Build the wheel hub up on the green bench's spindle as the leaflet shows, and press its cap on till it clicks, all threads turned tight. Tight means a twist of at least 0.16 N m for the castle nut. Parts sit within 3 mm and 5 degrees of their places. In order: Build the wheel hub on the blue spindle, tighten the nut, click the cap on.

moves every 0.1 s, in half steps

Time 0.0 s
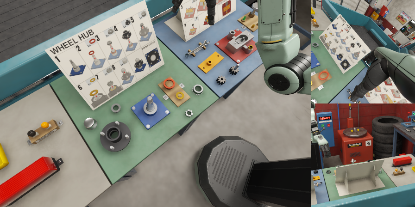C566 R533599380500600500413500549115t519487648i527625649m505626650r484626645e600601320

hold
Rm500498500
Ri497500500m500477498r500488501
Ri495500500m501448482r500451492
Ri493500499m502435455r502430465
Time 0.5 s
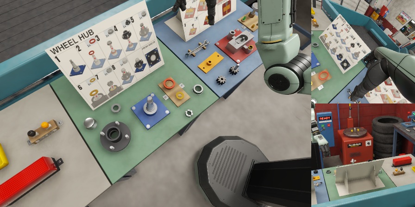C566 R533599380500600500413500549099t519487648i524624649m506586640r483593643e600601320

Rm502453449r503439438
Rm502479464r504471444
Rm501495486
Rm500498492
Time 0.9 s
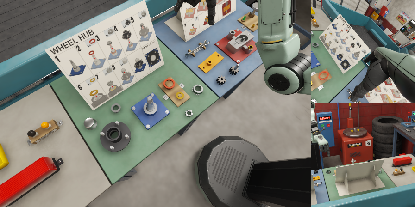C566 R533599380500600500413500549080t520487647i520621650m508553595r487548581e600601320

Rm500500494
R500504500
R500518500e500518500
R500534500e500536500
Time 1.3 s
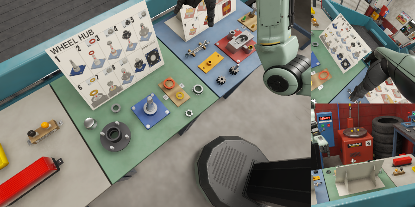C566 R533602380500600500413500549081t520487647i520621650m508553590r487548580e600603319

R500546500e502544499
R500550500e502544496
R500546500e503542497
R500538500e500538500
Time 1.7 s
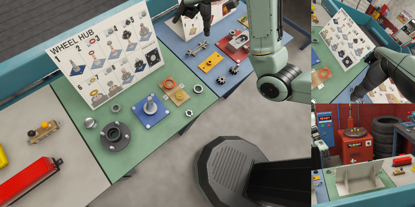C566 R533613380500600500413500549081t520487647i520621650m508553590r487548580e600613319

R500536500e498538501
R500534500e498538501
R500526500e497534505
R500512500
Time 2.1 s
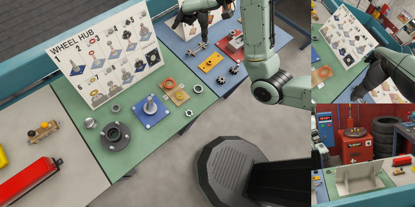C566 R533620380500600500413500549081t520487647i520621650m508553590r487548580e600621320

hold
hold
hold
hold
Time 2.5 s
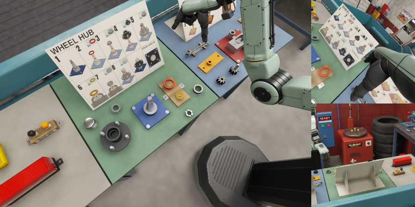C566 R533619380500600500413500549081t520487647i520621650m508553590r487548580e600621320

R497518487497506505500t500502500i500499500
R497536474493514511500t500505501i500496500
R498540473491520518500t500508501i500493500
R499536474490524522500t500509501i500494499
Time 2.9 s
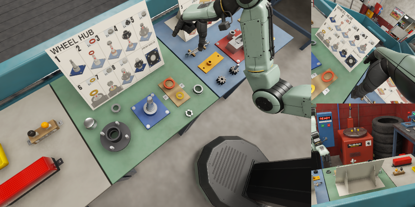C566 R532626375489599495419494559070t520494649i520612652m508553590r487548580e604627314

R500536479488526523500t500510500
R500536479487528522500t500511500i500495499
R499536477487526522500t500511500i500493500
R498536476488526523500t500511500i500491500
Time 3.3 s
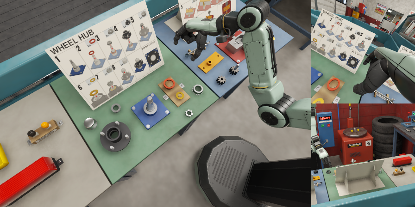C566 R531634370471595490435488575053t520507649i520605650m508553590r487548580e611636304

R499534474488526523500t500510500i500491500m500500498r500501498
R501536476488526523500t500499500i500501500m500499500r500500499
R499536477488526523500t500499500i499500500m500500501
R499536477488526523500t499500500i499500500m500500501r500500501
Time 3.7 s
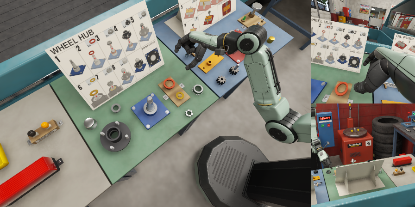C566 R530641364452587489454486587048t520510649i520601650m508552590r487548579e620643291

R499538474488528523500t500502500
R499538474487528522500t500502500
R499536474488526523500
R498536476488526523500
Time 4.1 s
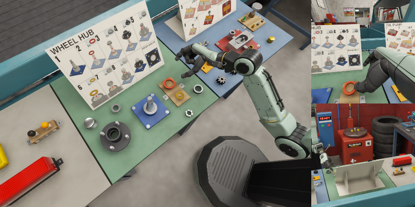C566 R529649359436577493475489596045t520512649i519600650m508552590r487549580e628648279

R498538473488526523500
R498538473488526523500
R499538474487526522500
R497536474488526520500
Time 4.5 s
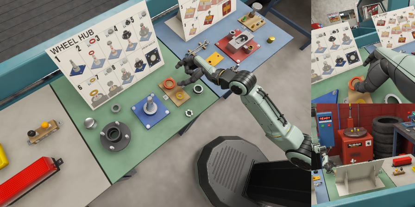C566 R528656354423564500497496600045t520512649i519600650m508552590r487549580e636649269

R497536474491522518500
R496534477493516514500
R498520486496508508500
hold
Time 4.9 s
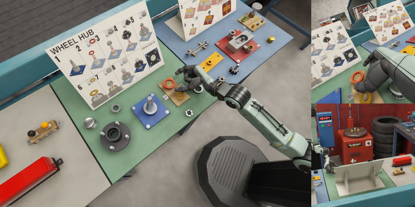C566 R528662350418557506507500600045t520512649i519600650m508552590r487549580e641650264

hold
hold
R477514501
R459528504497500500500t500502500i500499500
R460532502t500505500i500496500
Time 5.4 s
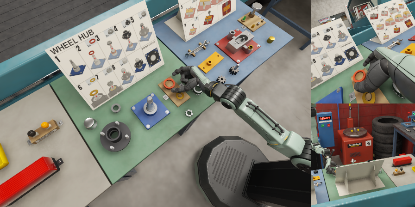C566 R523665350418557505507501600044t520513649i519599650m508552590r487549580e638650266

R473528502
R487516500t500505500i500495500
Rt500504500i500495500
Rt500504500i500494500
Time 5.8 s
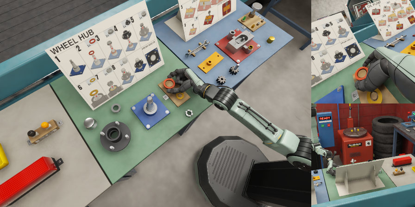C566 R519669350418557505507501600036t520518649i519594650m508552590r487549580e636650267

Rt500504500i500494500
Rt500504500i500494500
Rt500503499
R500500500t501510498i502489498m500500497r500500497
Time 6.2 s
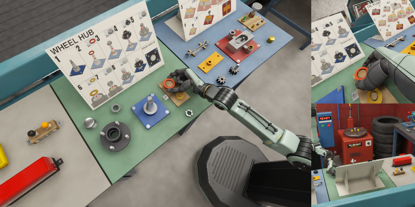C566 R519669350418557505507501600032t519520649i519591651m508552590r487549580e636650267

Rt501517497i502482496m500500496r500500496
Rt501519497i502481496
Rt501521497i502481496m500500496r500500496
R500496500m500500496
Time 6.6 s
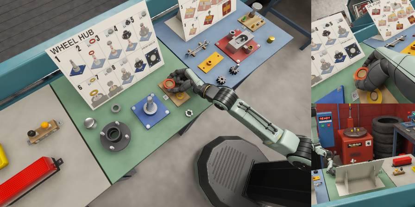C566 R519669350418557505507501600030t520521649i519588650m508552585r487549576e636650267

R499474498500498500500m500500496r500500497
R495448494500496500500m500500496r500500497
R486428483500488500500
R476418471500480500500m500500496r500501497
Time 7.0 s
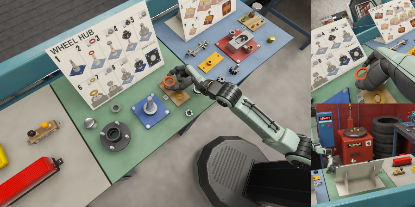C566 R518659348418557501503501600030t520521649i519588650m508553580r487549572e634649268

R466420460500478500500
R463426453500476500500m500501497r500501497
R459434445500476500500
R454440439500476500500r499501498
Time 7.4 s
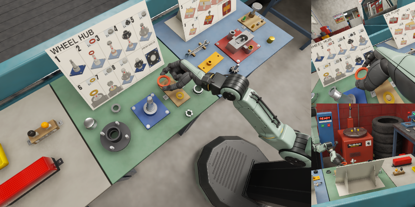C566 R510642338419558488486501599031t520521649i519588650m508553577r487550568e628648272

R452454433500472500500
R450472432500472500500
R457492437498478501500
R466506447498484501500
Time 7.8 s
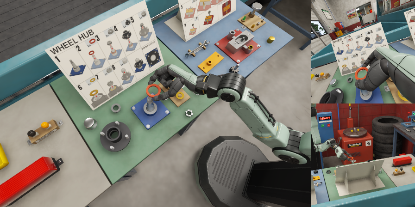C566 R499635322423558473468501595031t520521649i519588650m508553576r486551567e622647274

R483508470
R495502491
hold
hold
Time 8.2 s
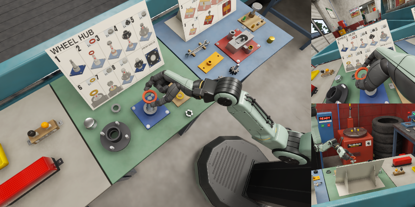C566 R497636318424557470464501593031t520521649i519588650m508554576r486551567e622647273

hold
R500524500
R501552502
R501576502
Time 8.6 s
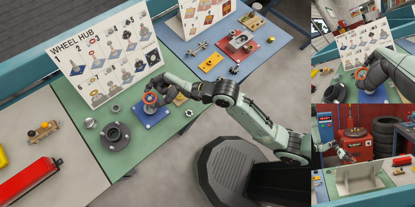C566 R497642318424557470464501593031t520521649i519588650m508553576r486551567e624648272

R501586502
R500582500
R500568500t501516498i502486498r500501500
R502550499t500505499i501495499
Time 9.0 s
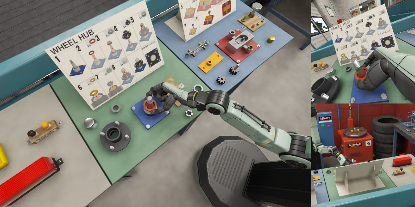C566 R497660319424557470464501593031t520521649i519588650m508553576r486551567e629649270

R502532499t500499500i500501500r500499500
R500514500r500499500
Rt500499500
Ri500501500
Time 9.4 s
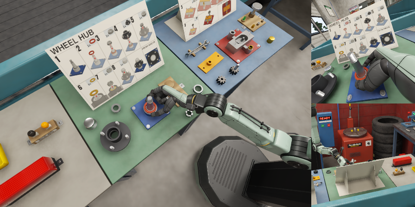C566 R497664319424557470464501593034t520519649i519590650m508553576r486550567e629649269

R500502500t500498500i500503500
Rt499494500i500508500m500499504r500499503
Rt499491500i500511500m500500507r500499506
R500500500t499493500i500507500m500500507r501499506
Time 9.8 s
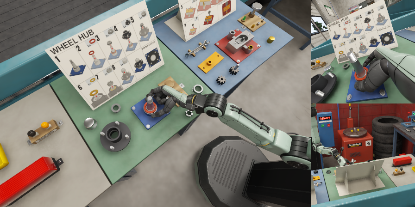C566 R497664319424557470464501593043t520513649i519598650m508553580r486549570e630649269

Rt500498500i500502500m500500507r501499507
R510498502500502500500t500502500m500499506r500499506
R533494509499508498500m500499505r500500505
R554492515500518497500t500503500i500498500m500500503r500500503
